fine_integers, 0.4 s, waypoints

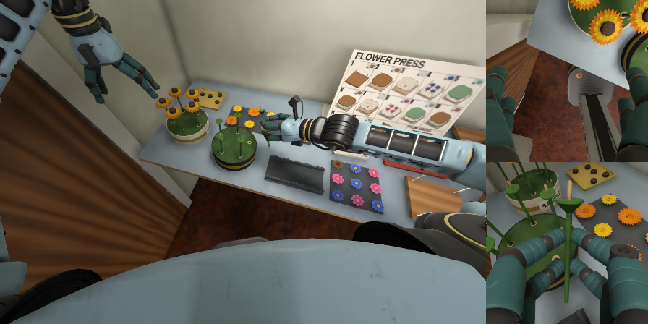R 478 -139 149, 64 60 -48, 62 -77 -15, 1, tips 19 -7 131, 19 10 132, -19 9 131, -19 -9 132. L 530 232 280, 0 0 -100, 0 -100 0, 112, tips 19 66 131, 19 -66 131, -19 -66 131, -19 66 131. Base. Camera 120 -10 551, 50 -7 -86, -14 -99 0
47846,-13882,14887,-22720,-6871,-12514,132,1863,-747,13065,1857,1005,13206,-1857,906,13150,-1857,-850,13161,53032,23227,27991,-31415,-3,33,11170,1857,6611,13104,1857,-6613,13101,-1857,-6613,13101,-1857,6614,13101,0,0,0

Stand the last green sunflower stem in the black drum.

48371,-10355,15050,-17088,-8932,-15055,0,1862,-271,12894,1857,354,12963,-1857,306,12927,-1857,-385,12993,53017,23237,27997,-31412,-2,37,11170,1857,6611,13103,1857,-6613,13101,-1857,-6613,13101,-1857,6615,13101,-5,0,0
